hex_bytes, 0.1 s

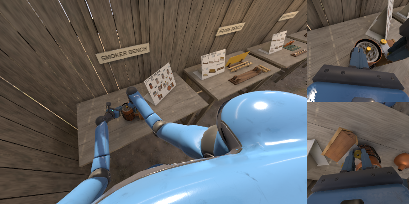R -148 733 485, 0 100 0, -59 0 -81, 23. L -279 716 495, 26 50 83, 95 0 -30, 3. Base. Head -25 52. Camera 904, 0 79 61, 100 0 0

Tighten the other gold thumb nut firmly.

800800800801800A9FFF7800800800800800800EF2800800800800800
